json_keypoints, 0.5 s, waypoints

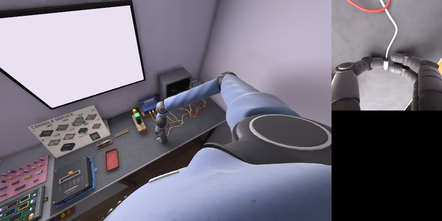R 510 -195 5, -1 10 -99, -99 -10 0, 16, tips 0 -20 159, 15 19 160, -15 19 160. Base. Head -29 52. Camera 123 -44 926, 54 -29 -79, -48 -88 0
{"arm": {"points": [511.0, -207.2, 124.1, 527.7, -193.4, 4.7, 491.7, -197.1, 4.8], "thumb": [0.0, -19.9, 158.9], "index": [15.2, 18.6, 159.8], "middle": [-15.2, 18.8, 160.2]}, "base": [0.0, 0.0, 0.000], "head": [-0.499, 0.901]}

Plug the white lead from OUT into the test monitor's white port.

{"arm": {"points": [511.1, -206.4, 125.2, 522.7, -193.2, 5.8, 497.0, -195.5, 5.9], "thumb": [0.0, -14.9, 158.8], "index": [15.2, 13.4, 160.3], "middle": [-15.2, 13.8, 160.2]}, "base": [0.1, 0.0, 0.000], "head": [-0.501, 0.900]}
